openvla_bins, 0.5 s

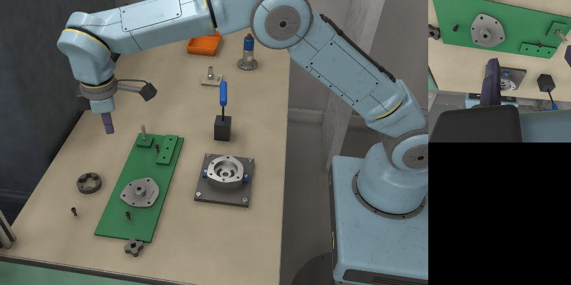R -215 -33 828, 1 73 68, -23 -66 71, 69. Camera 727, 0 -73 -68

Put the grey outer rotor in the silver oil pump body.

81 194 169 128 112 113 244
